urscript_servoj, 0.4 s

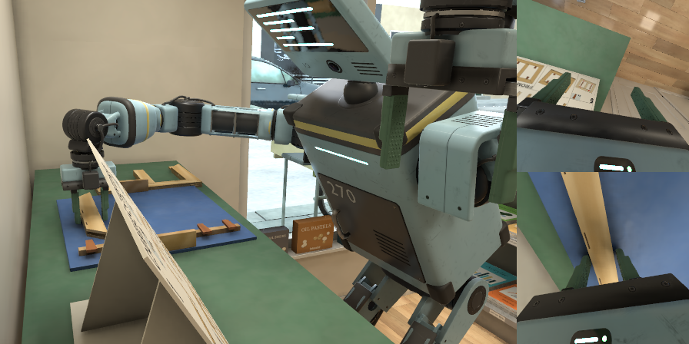R joints 124 38 -92 69 -88 92 123, 631 -302 25, 0 0 -100, -100 4 0, 47. L joints 22 133 21 88 133 -98 13, 434 441 295, 0 0 -100, 0 100 0, 110. Torso joints 357. Base. Camera 773 693 388, -49 -84 -25, -87 49 4
servoj([2.1655, 0.6648, -1.5985, 1.2086, -1.5344, 1.5984, 2.1495]) # right
rq_move(146) # right
servoj([0.3846, 2.3281, 0.3699, 1.5329, 2.3210, -1.7173, 0.2259]) # left
rq_move(0) # left
set_torso([0.357])
set_base([0.000, 0.000, 0.0000])

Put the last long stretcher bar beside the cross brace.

servoj([2.1652, 0.6646, -1.5981, 1.2081, -1.5346, 1.5987, 2.1559]) # right
rq_move(191) # right
